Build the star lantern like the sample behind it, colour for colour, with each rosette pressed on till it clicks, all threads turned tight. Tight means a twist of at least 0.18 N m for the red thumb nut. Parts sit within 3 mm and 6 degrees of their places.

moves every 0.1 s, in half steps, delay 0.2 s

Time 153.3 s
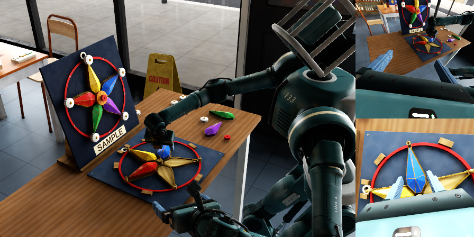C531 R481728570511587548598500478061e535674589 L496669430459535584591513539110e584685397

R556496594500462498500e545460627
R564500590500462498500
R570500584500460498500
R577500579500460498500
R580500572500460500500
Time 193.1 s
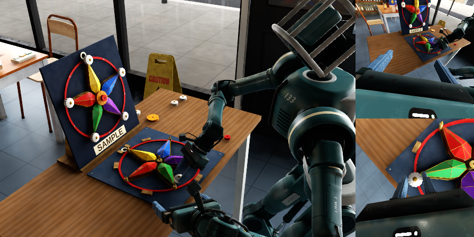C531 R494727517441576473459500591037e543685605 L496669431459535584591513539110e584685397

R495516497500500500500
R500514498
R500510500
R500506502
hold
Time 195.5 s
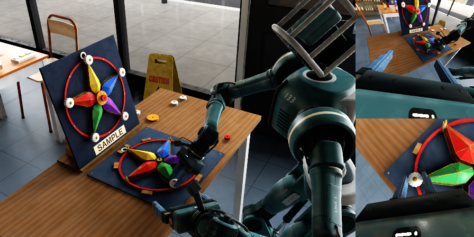C531 R491730516441576473459501591037e543687603 L496669430459535584591513539110e584685397

R500502500
R500506500
R502506500
R502504500500500500511
hold
R500500500
hold
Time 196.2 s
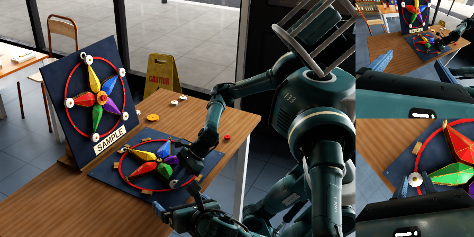C531 R491732516441576474459500591042e543687602 L496669430459535584591513539110e584685397

hold
hold
R500484502
R500466508e492476508
R500452535500502500500
R503452569500506500506
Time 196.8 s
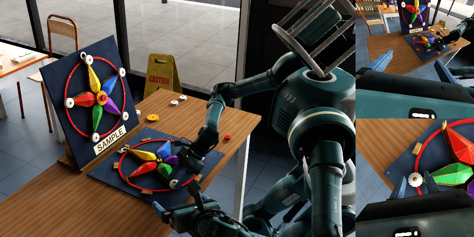C531 R491729516441576473459500591048e543687603 L496669430459535584591513539110e584685397

R502468598500512500500
R503486612500518500500
R503498620502522500500
R503500620502524500500e548482577
R503502620500524500500
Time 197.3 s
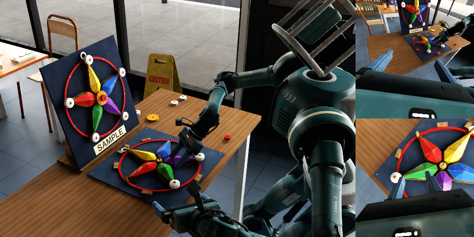C531 R491721538438576480468500595054e548681618 L496669430459535584591513539110e584685397

R503500620500524500500
R503500620500524500500
R503500620500524500500
R503502620500526500500e561474552
R503500620502526500500
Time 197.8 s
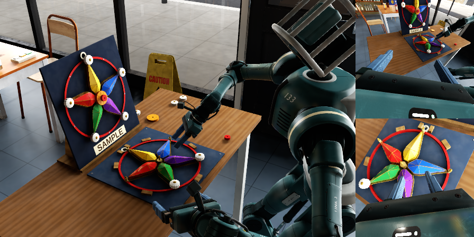C531 R492721569435576493490500599054e562677637 L496669430459535584591513539110e584685397

R503498620502524500500
R505500620500524500500
R505502622500526500500
R505502620500526500500
R505500620500524500500
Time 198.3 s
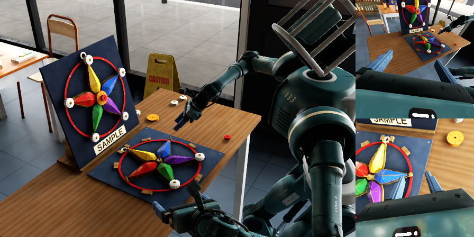C531 R493721601436576508512500599054e579670649 L496669430459535584591513539110e585685397

R505498620500524500500
R505500622502524500500
R505500620502524500500e531476511
R505500620500526500500
R507498619500526500500
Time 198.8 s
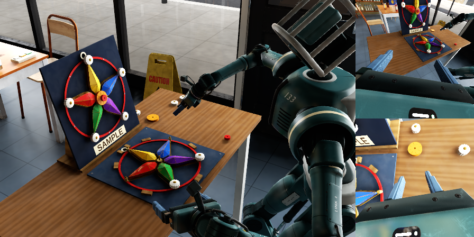C531 R494721633439576522534500594054e592665655 L496669430459535584591513539110e585685397

R507500619500524500500
R504502618500522500500
R499514615500520500500
R495526606502516500500
R490534572
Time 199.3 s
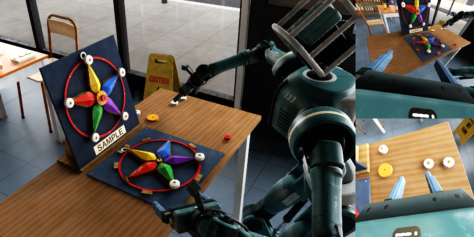C531 R495721664445576534554500584054e597661656 L496669430459535584591513539110e584685397

R486538538500504500500
R489528515
R493516506
hold
hold
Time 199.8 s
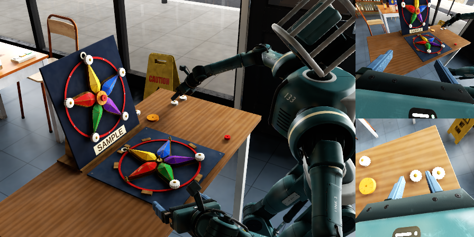C531 R492729678448577537559500581054e593665655 L496669430459535584591513539110e584685397

hold
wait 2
R495508503
R491514506
R485526507
R486532509502500500493e473512492
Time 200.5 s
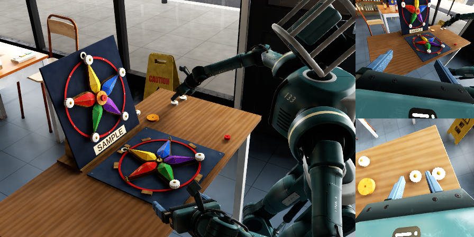C531 R492730678448576538558500581054e592665655 L496669430459535584591513539110e584685397

R489532507
R495520503
R500514500
R500508500
hold
